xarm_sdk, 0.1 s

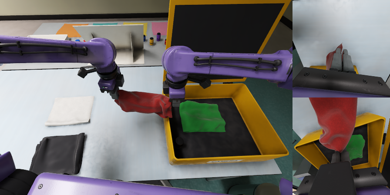R 422 -84 204, 1 -16 -99, 100 1 1, 6. L 434 168 204, 0 0 -100, 100 -6 0, 7. Base. Head 6 54. Camera 123 7 643, 58 6 -81, 10 -100 0
right.set_servo_cartesian([421.8, -83.9, 204.2, 179.7, 9.5, 90.3])
right.set_gripper_position(58)
left.set_servo_cartesian([434.0, 167.8, 203.6, 180.0, 0.2, 86.6])
left.set_gripper_position(63)
base.move(0.0, 0.0, 0.0)
head.move(5.7, 54.4)

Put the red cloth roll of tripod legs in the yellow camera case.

right.set_servo_cartesian([421.7, -83.8, 204.5, 179.7, 9.4, 90.3])
right.set_gripper_position(45)
left.set_servo_cartesian([433.8, 167.7, 203.9, 180.0, 0.3, 86.6])
left.set_gripper_position(46)
base.move(0.0, 0.0, -0.7)
